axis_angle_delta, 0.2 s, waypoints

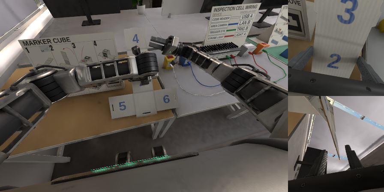R 615 -135 965, 27 94 21, -60 -1 80, 44. L 463 -56 866, 59 1 -81, 2 -100 0, 105. Base. Head -9 55. Camera 111 -12 1213, 57 -9 -82, -16 -99 0

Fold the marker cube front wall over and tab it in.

right position: 0.0 2.6 0.0; rotation: 0.00 -0.05 1.00 0.5; gripper: 3.4
left position: 0.0 0.0 0.0; gripper: 9.2
base: 0.0 0.0 0.0
